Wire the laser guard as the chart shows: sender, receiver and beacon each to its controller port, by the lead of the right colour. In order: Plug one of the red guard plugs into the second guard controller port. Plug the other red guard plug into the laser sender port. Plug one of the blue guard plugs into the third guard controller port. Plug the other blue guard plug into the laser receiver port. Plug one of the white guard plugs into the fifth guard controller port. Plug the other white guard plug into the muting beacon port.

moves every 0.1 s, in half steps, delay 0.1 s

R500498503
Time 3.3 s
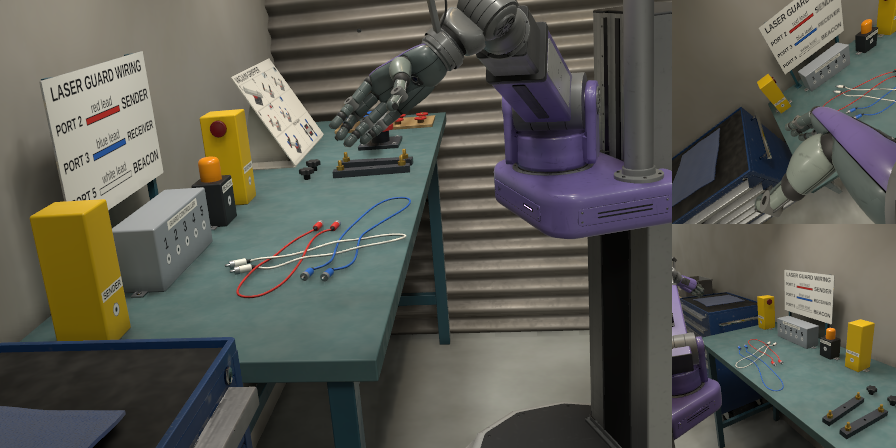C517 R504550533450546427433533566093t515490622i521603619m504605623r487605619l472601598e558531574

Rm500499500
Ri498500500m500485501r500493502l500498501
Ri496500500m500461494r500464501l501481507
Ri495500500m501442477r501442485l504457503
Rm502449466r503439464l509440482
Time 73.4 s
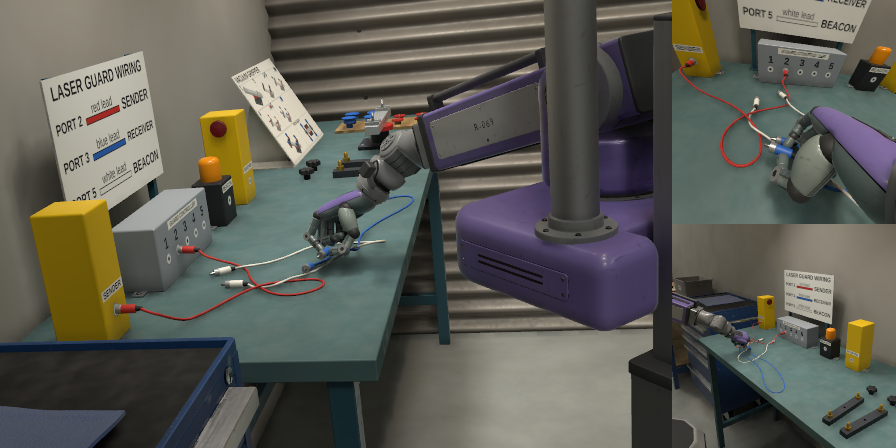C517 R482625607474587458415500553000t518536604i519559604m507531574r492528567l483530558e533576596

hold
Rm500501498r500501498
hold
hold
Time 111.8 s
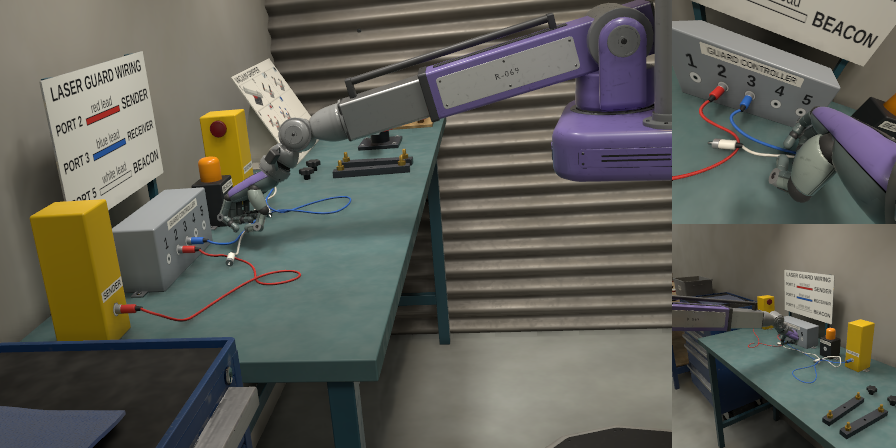C517 R439625655488594468406500534000t518533603i518561604m506536586r491531578l481533570e496574662

Ri500501500
hold
R501500496t500503500i501498499
R498506485t500502499i500497499r500500499
R494516471501500499500t500501500i500499500
R491524459i500499500
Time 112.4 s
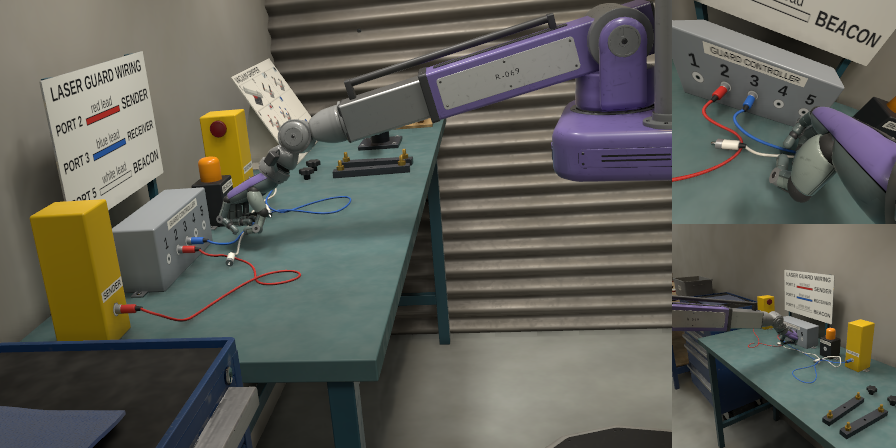C517 R438626653488594468406500534000t518535603i519560604m506536587r492531578l482532570e496575661

R491528459501500499500t500504499i501496498m500500498r500500497l500500499
R494528471t500501500i500499500m500501500r499500500l500500501
R498524485t500502499i500498499m500501500l500500501
R501518493500500500500t500499501i500502501m500500501r500500501
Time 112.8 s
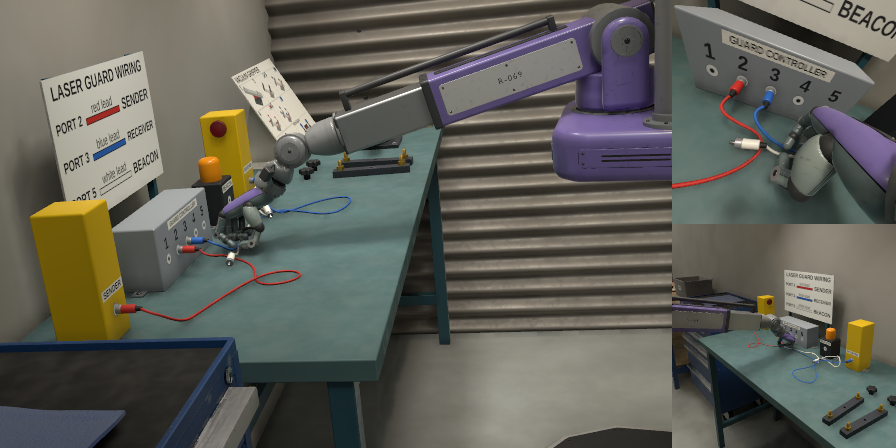C517 R436632646489594469406500534000t518536603i519558603m506536586r491531578l482532570e494579655

R501510499
Ri500502501
Ri499502502
hold
Ri499503502
Rt500502500i500500501
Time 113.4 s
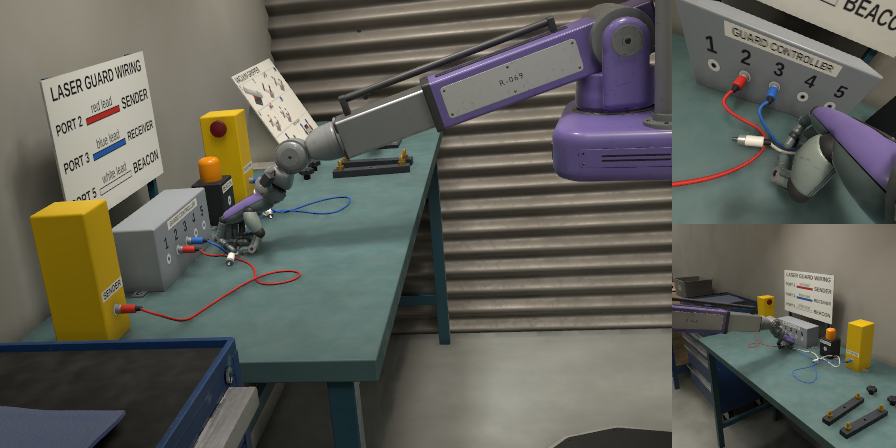C517 R436634646489594469406500534000t518536604i519558603m506536587r492531579l482532571e493581654

Rt500505500i500497500
R501500501
Rt500504500i500496500
Ri501497500
Ri501496500
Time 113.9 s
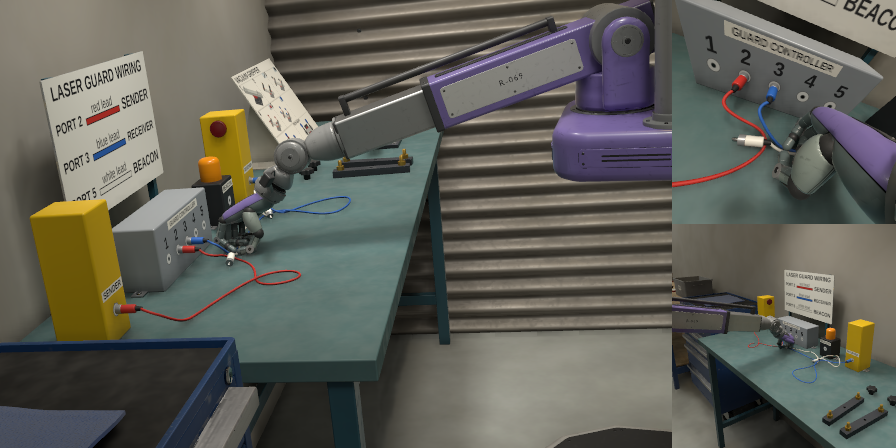C517 R436634646489594469406500534000t518541604i519555602m506536586r492531579l482532571e493581654

Rt500501500i501496499
Rt499502500i500496499
Ri500496499
hold
